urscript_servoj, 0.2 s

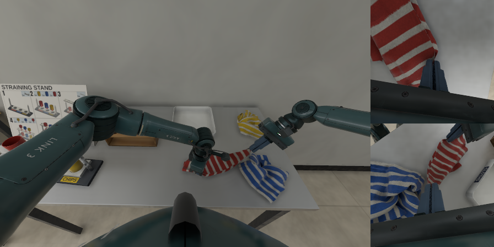R joints 88 63 -109 90 126 -62 40, 449 -272 125, -8 56 -83, 50 74 46, 2. L joints 82 -1 -116 79 -93 63 -32, 407 -61 21, 0 0 -100, -91 42 0, 2. Torso joints 491. Base. Head 0 43. Camera 112 0 574, 73 0 -68, 0 -100 0
servoj([1.5366, 1.1049, -1.9040, 1.5676, 2.2036, -1.0847, 0.6920]) # right
rq_move(251) # right
servoj([1.4323, -0.0245, -2.0213, 1.3767, -1.6239, 1.1039, -0.5587]) # left
rq_move(249) # left
set_torso([0.491])
set_base([0.000, 0.000, 0.0000])
set_head([-0.0009, 0.7502])

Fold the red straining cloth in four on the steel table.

rq_move(246) # right
servoj([1.4437, -0.0168, -2.0175, 1.3988, -1.6229, 1.1092, -0.5476]) # left
rq_move(244) # left
